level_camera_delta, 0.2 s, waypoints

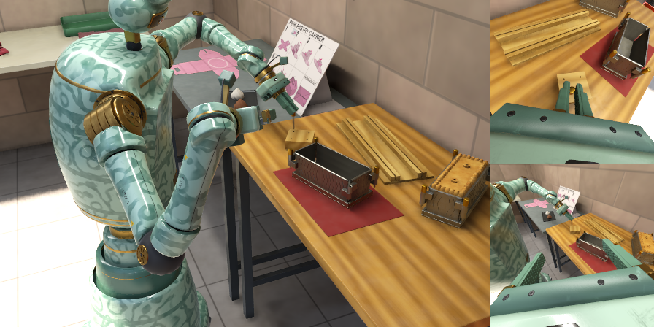R -18 466 997, 26 35 90, 96 -22 -19, 110. L 126 685 1522, 61 68 -41, -56 0 -83, 11. Base. Camera 799, -2 50 87, 100 4 0

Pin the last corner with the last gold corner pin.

R500500500 L504459486500504500489 B500500500
